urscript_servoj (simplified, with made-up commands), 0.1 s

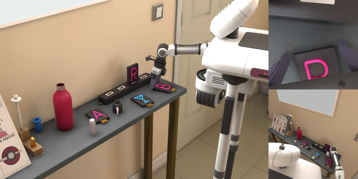R joints 96 103 -89 114 99 -75 -163, 635 -279 27, 20 1 -98, 2 -100 0, 93. Torso joints 595. Base. Camera -101 1470 1015, 39 -79 -48, -90 -44 -1
servoj([1.6800, 1.7914, -1.5547, 1.9843, 1.7267, -1.3051, -2.8508])
rq_move(39)
set_torso([0.595])
set_base([0.000, 0.000, 0.0000])

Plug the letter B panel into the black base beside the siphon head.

servoj([1.6782, 1.7765, -1.5711, 1.9887, 1.7053, -1.2956, -2.8465])
